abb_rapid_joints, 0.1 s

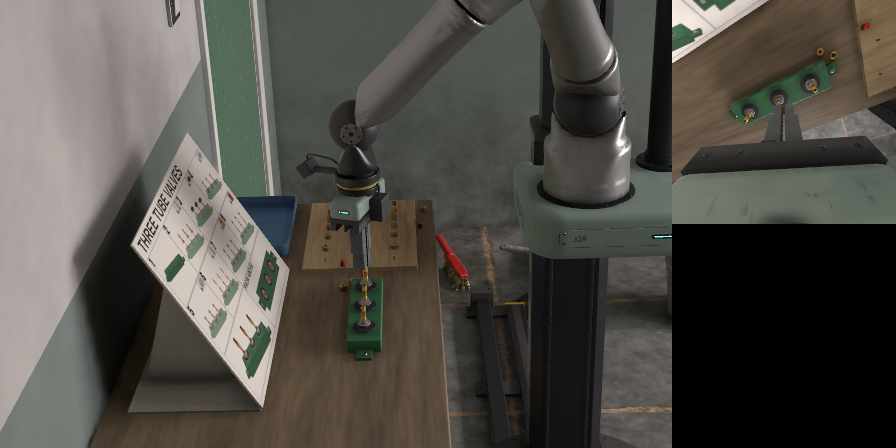R joints 19 36 -50 118 40 44 17, 264 -378 101, -1 0 -100, -94 35 1, 4. Torso joints 521. Base. Camera 1824 -294 893, -90 -7 -42, -5 100 -6
MoveAbsJ [19.0,36.3,-49.9,118.4,40.0,44.2,16.5], vmax, fine, tool0;
g_MoveTo 3.5;
Set_torso [521.2];
Set_base [0.0,0.0,0.0];

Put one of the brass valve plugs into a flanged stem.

MoveAbsJ [16.3,38.0,-48.1,113.8,39.5,46.0,19.2], vmax, fine, tool0;
g_MoveTo 0.0;
Set_base [0.1,0.0,0.0];
